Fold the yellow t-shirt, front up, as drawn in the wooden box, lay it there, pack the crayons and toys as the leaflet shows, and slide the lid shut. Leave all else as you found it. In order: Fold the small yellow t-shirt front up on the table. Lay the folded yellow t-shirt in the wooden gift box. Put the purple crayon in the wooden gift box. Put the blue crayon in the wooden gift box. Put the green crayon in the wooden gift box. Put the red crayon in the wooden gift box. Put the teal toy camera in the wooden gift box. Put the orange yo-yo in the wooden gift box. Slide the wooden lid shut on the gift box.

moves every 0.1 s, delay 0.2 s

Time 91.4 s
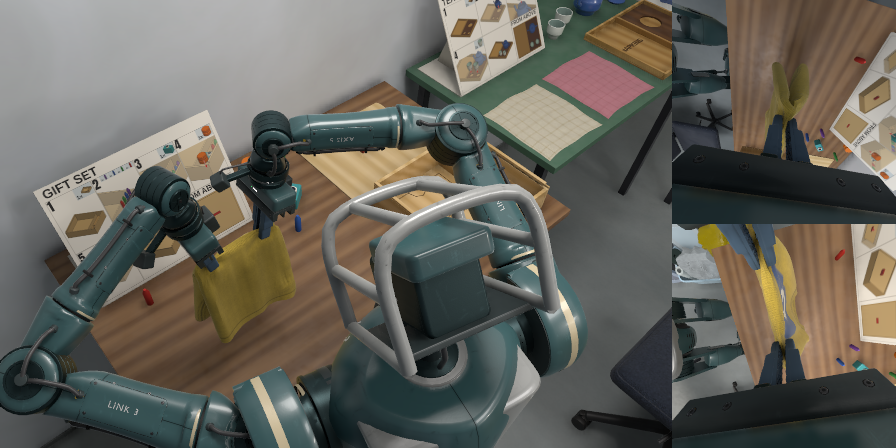C550 R466714421485598487436500577006e549665434 L445713404515598512436500577007e401685337

hold
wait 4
B500498500
B501495500
B503491500
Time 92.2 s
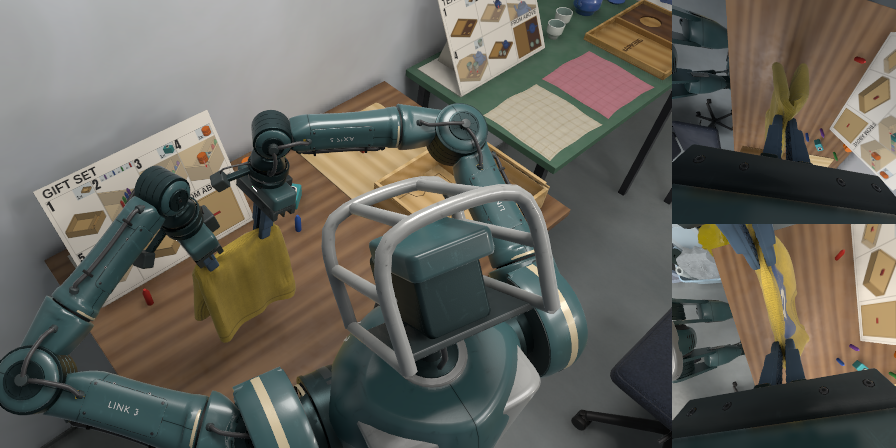C550 R466713421485598487436500577006e549665434 L445713404515598513436500577007e401685337

B504487500
B505483500
B506479500
B507476500
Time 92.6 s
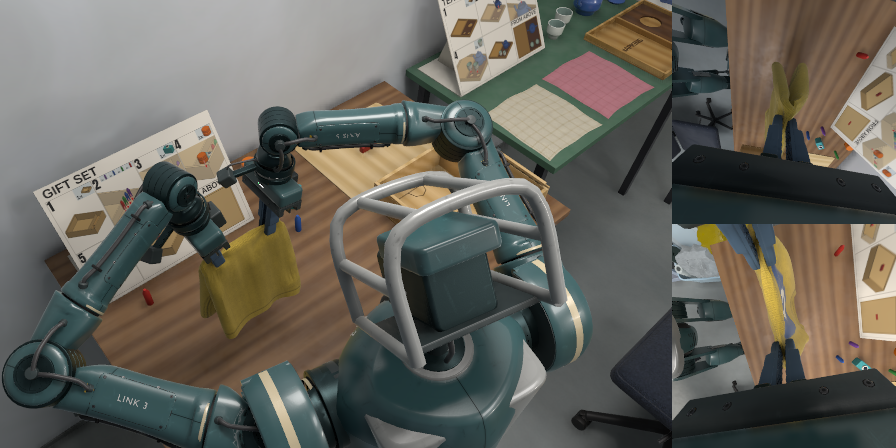C550 R469714424485598487436500577006e552665436 L448713407515598513436500577007e403685339

B507473500
B508470500
B509467500
B510465500
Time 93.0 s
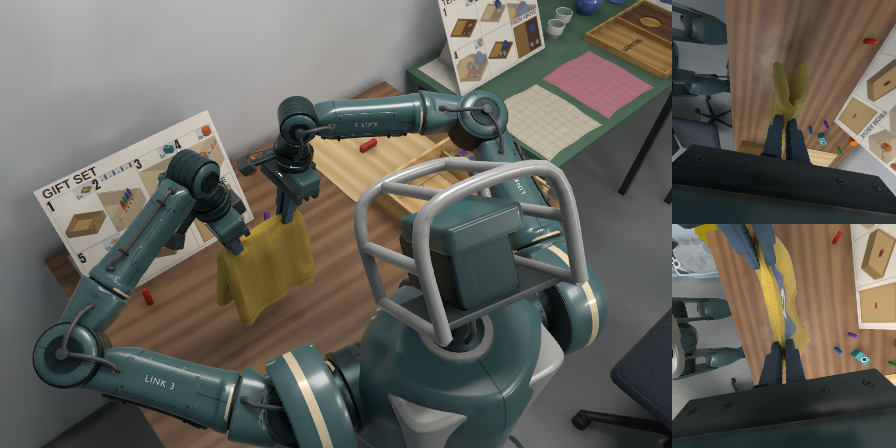C550 R479714432485598487436500577006e562665445 L457713415515598513436500577007e414685348

B511463500
B511462500
B511460500
B511460500
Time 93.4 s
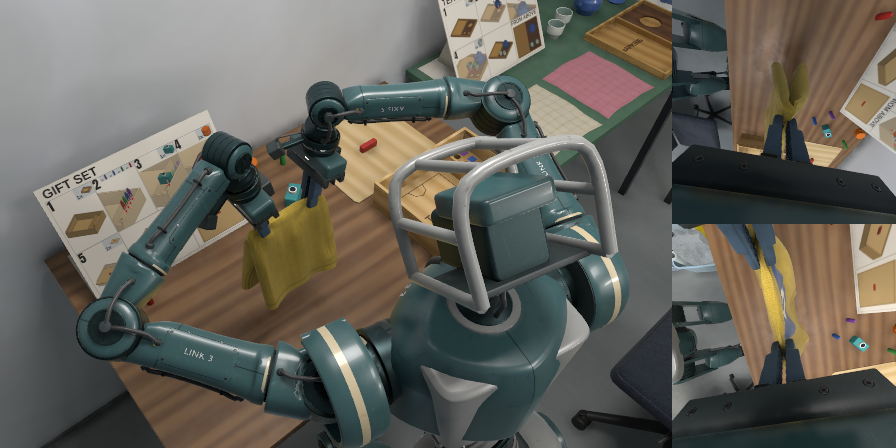C550 R490714442485598487436500577006e574665456 L469713426515598513436500577007e425685358

B511460500
B511461500
B511461500
B511462500
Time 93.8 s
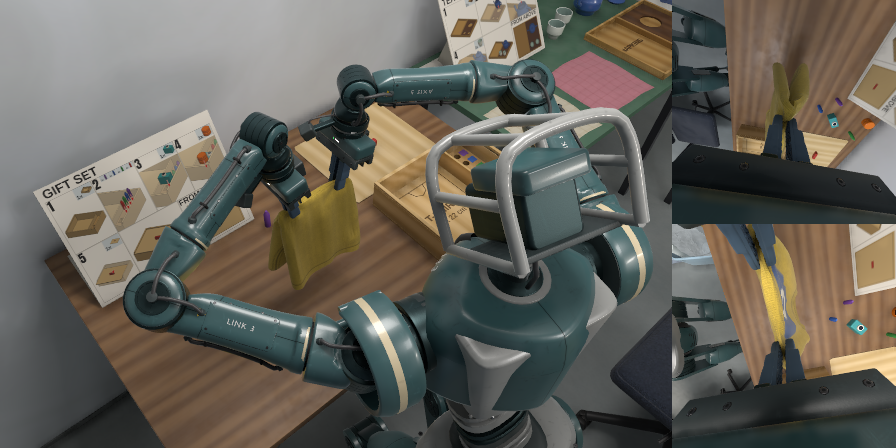C550 R502714453485598487436500577006e583665464 L481713436515598513436500577007e435685367

B510463500
B510465500
B509468500
B508471500
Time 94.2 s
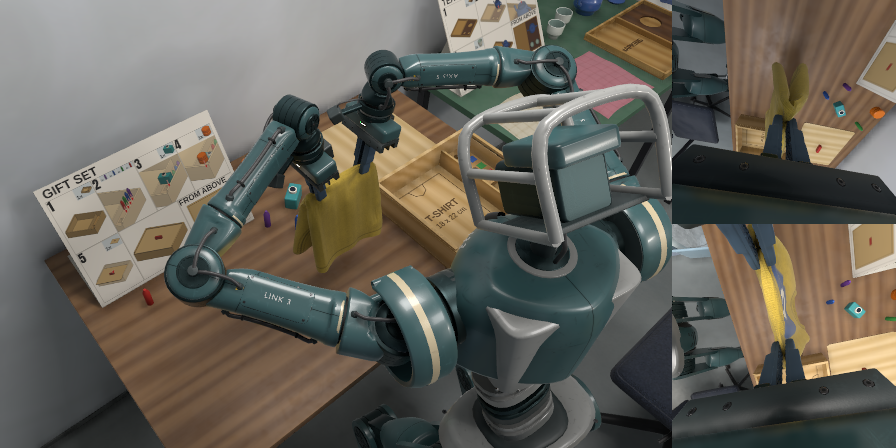C550 R516713465485598487436500577006e599665478 L494713448515598513436500577007e450685380

B507474500
B507477500
B506480500
B504484500
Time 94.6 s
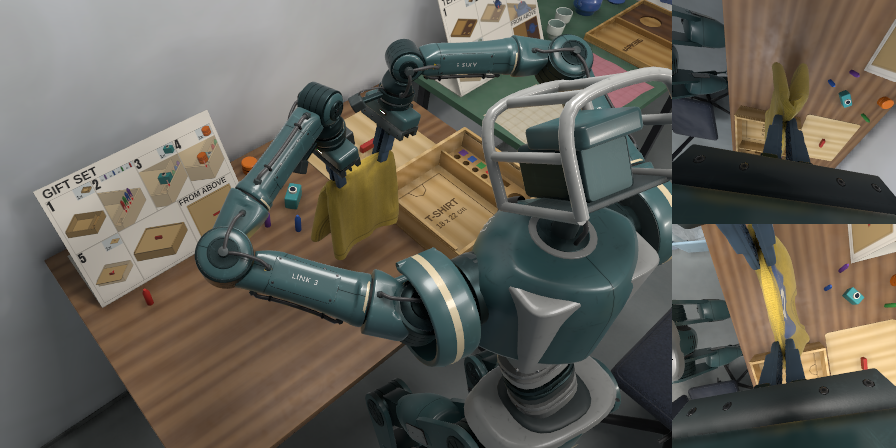C550 R524713472485598487436500577006e607665485 L503713456515598513436500577007e459685388

B503488500
B502493500
B501497500
hold
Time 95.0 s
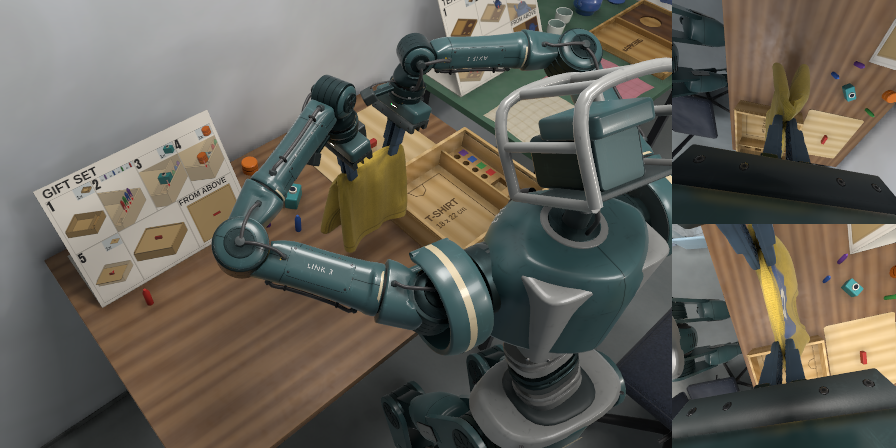C550 R529713476485598487436500577006e612665489 L507713459515598513436500577007e463685392

B500499500
B501498500
B501496500
B501496500
